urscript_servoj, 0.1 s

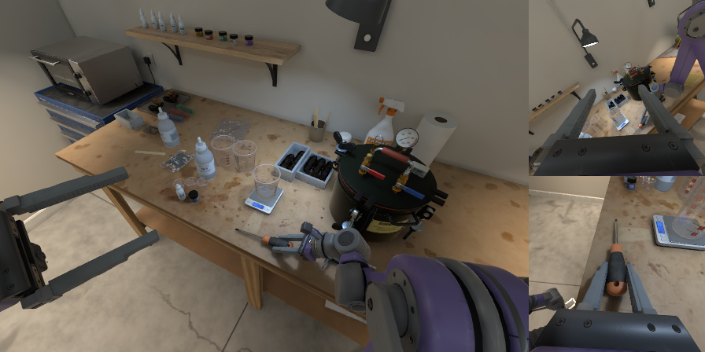R joints 28 6 151 55 74 96, 357 -177 19, 55 57 -61, 72 -69 0, 33. L joints 39 -36 70 86 107 60, 241 78 471, 36 -93 -10, -87 -29 -40, 80. Torso joints 313. Camera 34 -24 695, 66 -21 -72, -30 -95 0
servoj([0.4861, 0.1119, 2.6377, 0.9573, 1.2974, 1.6717]) # right
rq_move(151) # right
servoj([0.6793, -0.6326, 1.2275, 1.5071, 1.8736, 1.0415]) # left
rq_move(0) # left
set_torso([0.313])

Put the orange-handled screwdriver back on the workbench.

servoj([0.4863, 0.1130, 2.6387, 0.9579, 1.2973, 1.6718]) # right
rq_move(90) # right
